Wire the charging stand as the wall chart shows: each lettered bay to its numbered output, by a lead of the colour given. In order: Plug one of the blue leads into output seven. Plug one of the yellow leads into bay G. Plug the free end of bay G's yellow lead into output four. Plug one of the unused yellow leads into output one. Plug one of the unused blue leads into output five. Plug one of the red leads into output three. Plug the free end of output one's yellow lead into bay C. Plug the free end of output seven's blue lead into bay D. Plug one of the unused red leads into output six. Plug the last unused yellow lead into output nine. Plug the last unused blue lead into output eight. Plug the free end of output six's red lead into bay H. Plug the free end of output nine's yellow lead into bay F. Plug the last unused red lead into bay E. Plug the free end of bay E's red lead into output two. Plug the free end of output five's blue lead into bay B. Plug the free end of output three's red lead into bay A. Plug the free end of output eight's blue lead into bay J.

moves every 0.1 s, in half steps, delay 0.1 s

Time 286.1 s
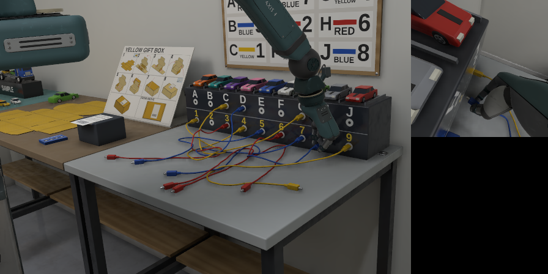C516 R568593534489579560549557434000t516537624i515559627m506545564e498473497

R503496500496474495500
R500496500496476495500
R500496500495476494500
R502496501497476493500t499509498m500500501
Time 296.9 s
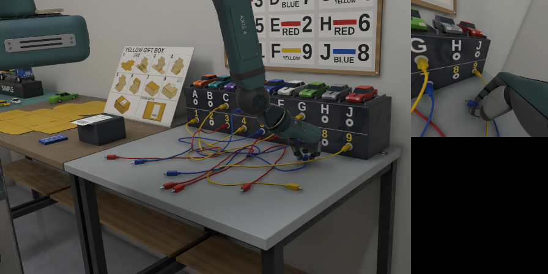C516 R557595522511588547597500476007t516531625i515562627m506544568e500466493

R500464500t499500500
R499470502t500502500i500499500m500500502
R499484502m500500502
hold
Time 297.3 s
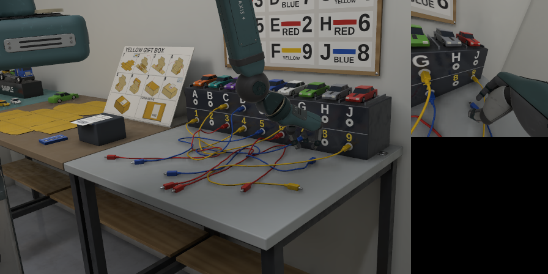C516 R557588522511588547597500476013t515527625i515567626m506543572e499459493

Ri500499500m500501502
hold
R501492488503504500500
R506476463510514497500
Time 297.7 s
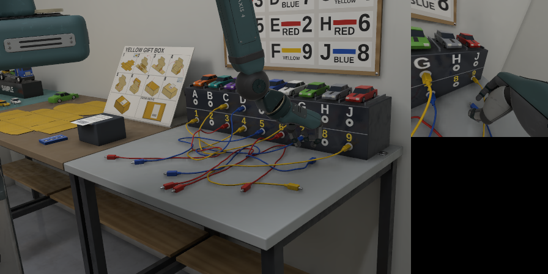C516 R557587522511588547597500476012t515528624i515566625m507543574e499459493

R510480444513522495500
R512514438513524495500
R511536449512518496500
R505528472507510497500
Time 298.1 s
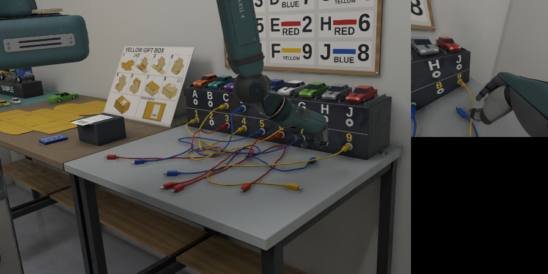C516 R560587511521583552593500463012t515528624i515566625m507544574e500458488

hold
R500500497
hold
R503504510500498500500
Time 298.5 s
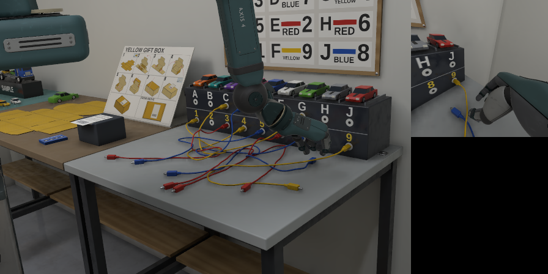C516 R560589510523582553592500460012t515528624i515566625m507544574e501462486

R505510535500494500500
R505518552500490500500
R503524551500490500500
R504526539500494500500
